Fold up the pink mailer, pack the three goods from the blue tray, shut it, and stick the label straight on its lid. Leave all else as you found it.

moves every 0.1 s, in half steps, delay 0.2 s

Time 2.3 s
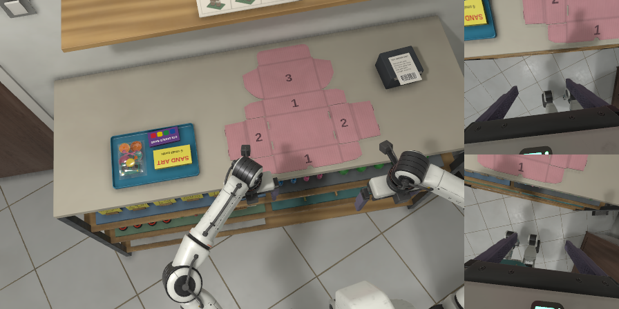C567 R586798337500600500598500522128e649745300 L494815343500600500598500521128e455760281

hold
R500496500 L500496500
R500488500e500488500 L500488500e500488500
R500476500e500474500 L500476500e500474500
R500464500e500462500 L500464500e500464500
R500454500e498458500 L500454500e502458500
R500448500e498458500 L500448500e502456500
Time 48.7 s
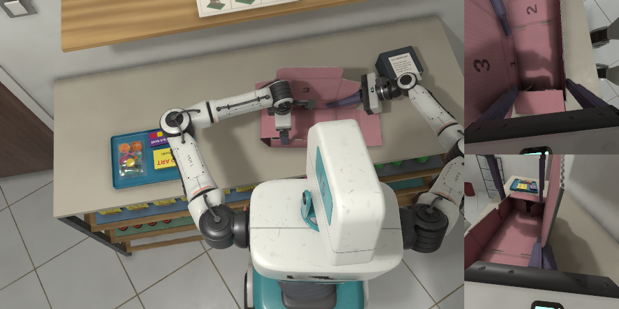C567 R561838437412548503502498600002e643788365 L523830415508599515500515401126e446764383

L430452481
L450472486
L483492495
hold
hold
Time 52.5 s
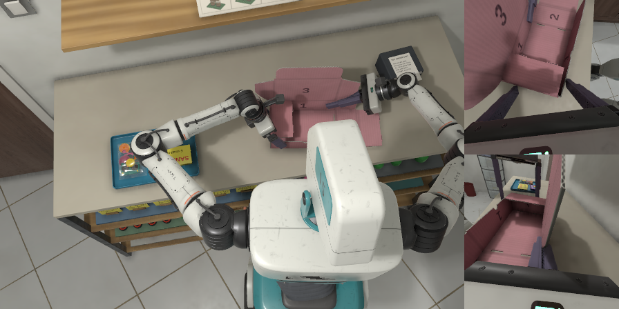C567 R561838436412548502501498600002e643788365 L515833411534593511539497408127e425771369

L499490526482486488462
L501502527494484499500
L506506522503484505500
L506516513517492519500
L503524505528500536500
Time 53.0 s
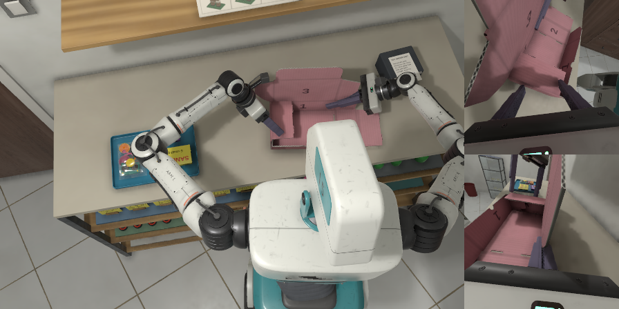C567 R561838436412548502501498600002e643788365 L514828415547588494546470417089e426772370

L504528503533500541500e529476528
L504538503533498539500e535484529
L502544502523498527500e525498519
hold
hold
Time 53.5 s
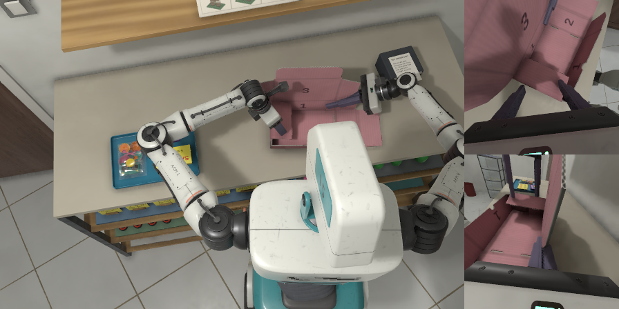C567 R561838436412548503502498600002e643788366 L515828416523596516553502415088e432766375

hold
hold
hold
hold
L490534498505484505500
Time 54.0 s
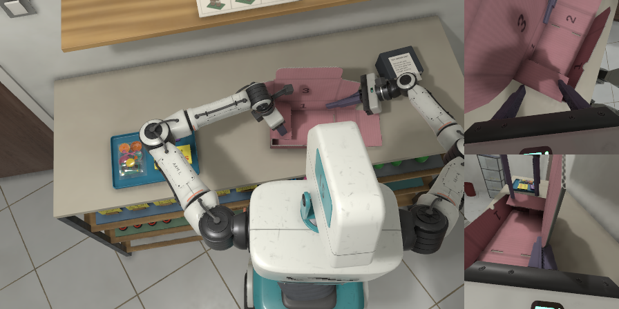C567 R561838436412548503502498600002e643788366 L516829416521596518553504415088e433765376

L487524495500474502500
L489526496489482492500
L494526499483496481500
L498516500486510477500
L500504498490520478511
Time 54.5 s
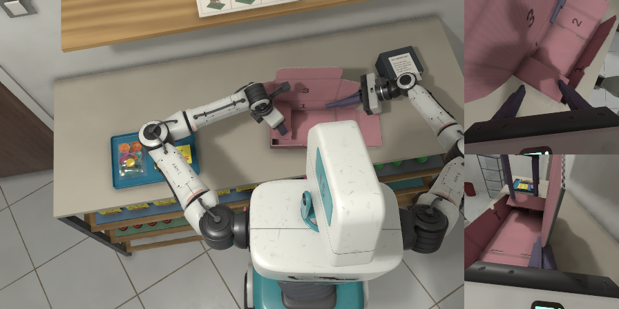C567 R561838436412548503502498600002e643788365 L515830416523596515562497422088e431766374

L500494490486524479500
L498486477482526478538
L496490455496536489500
L489500439514542503500
L493510450524530513500
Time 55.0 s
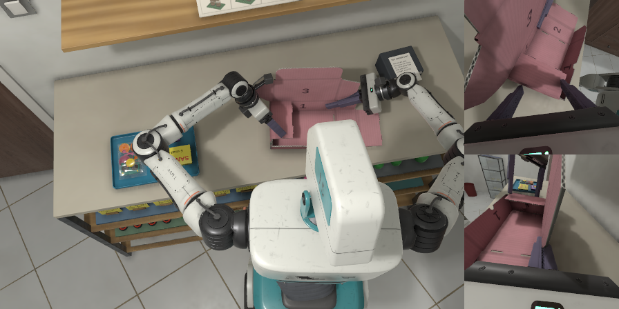C567 R561838436412548502501498600002e643788365 L515829413545589493545470416110e427771370

L497520475532514516500
L500526492535506517500
L502524500536502515473
L503514515523494508500
L503504529510486502460e507498507
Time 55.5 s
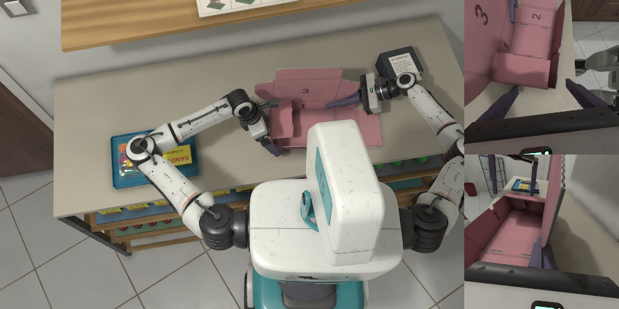C567 R561838436412548502501498600002e643788366 L513832404535594505527495404127e423771366

L500502535504482501460e508494510
L499500528504484501460
L499502516502490500500
hold
L500502502502500500463
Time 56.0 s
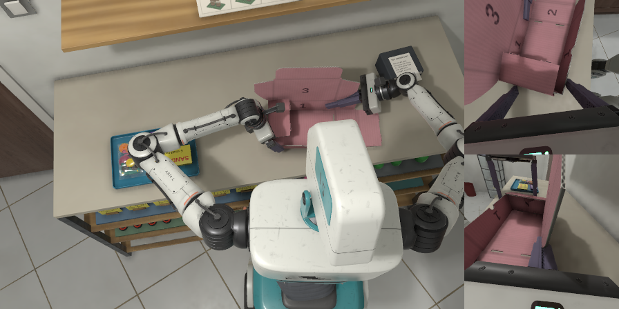C567 R561838436412548503502498600002e643788365 L513833410528594520538508408127e424770368

hold
hold
hold
L499496504512506490500
L495490503524508482500
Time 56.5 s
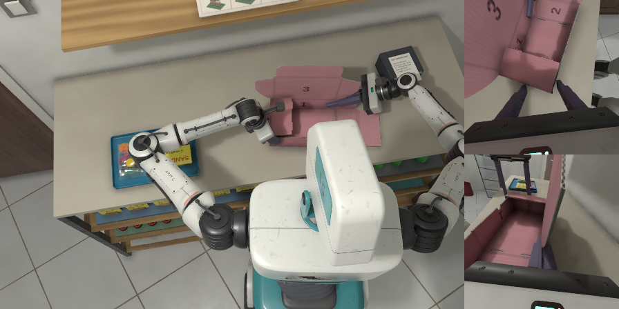C567 R561838437413549504504498600002e643788365 L513834410527594521540509409079e424770368

L495486503525510486500
L501486504519510497500
L509490506506508513500
L513494505495504526500
L517496505490504533500
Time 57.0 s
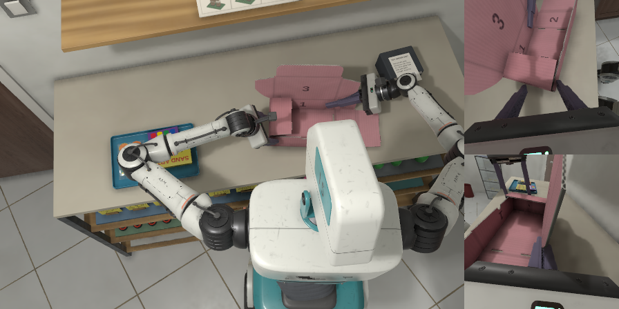C567 R561838437412548504504498600002e643788365 L512832410535588532534520408078e417771361

L520498504490504531500
L520498504495504517500
L516498503
hold
hold
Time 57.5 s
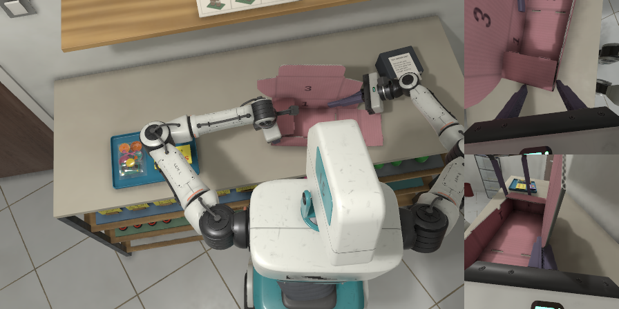C567 R563838437412548504504498600002e644788365 L513832411512596525530520407078e432768375

L504496501508508481500
L494494501512510468500
L489492502515508464500
L495488503516506468500
L506492501508504487500
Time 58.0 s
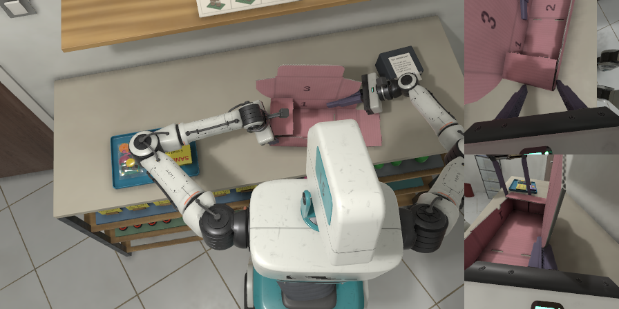C567 R561838437412548504504498600002e643788365 L512831410526592529530521407078e425769369

L514498503499502508500
L517504505492502521500
L515506505489500528500e561480564
L512508502488498532500
L510510502490498531500
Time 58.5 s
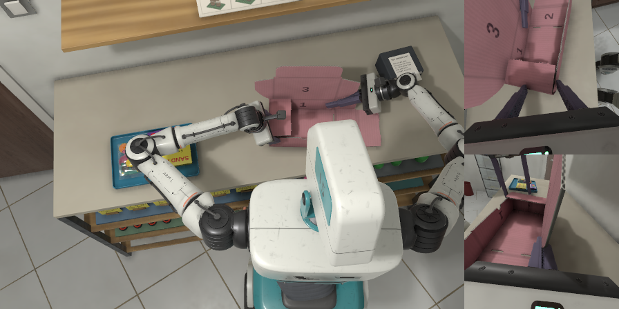C567 R561838437413549504503498600002e643787365 L514830411527592529527522406078e422770366

L508510501495498517500
L506508503497500506500
hold
hold
L508508501493498513500
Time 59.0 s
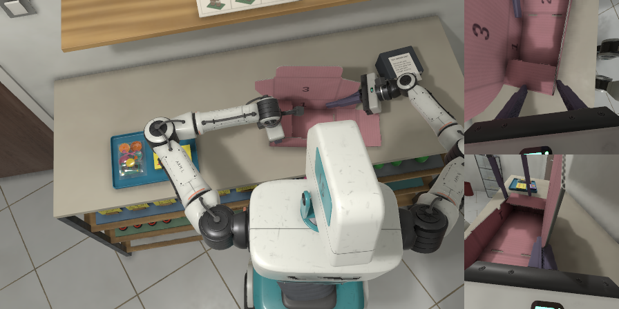C567 R561838437413549504503498600002e643788365 L515830411509597524525522406079e435766377

L510508502491494527500
L512510502490494533500
L512512502490494533500
L512514502490494533500
L514516503490496533500
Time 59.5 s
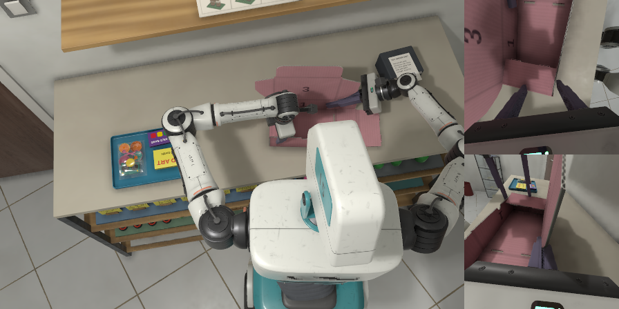C567 R561838437413549504504498600002e643788365 L516830410488597519524521405079e448764384

L514518503488498530500e586484518
L514516503489498526500e581476511
L517516505490500519500e566486506
L521514506495504507500e542492502
Re495498505 L526518505498508491500e510490500
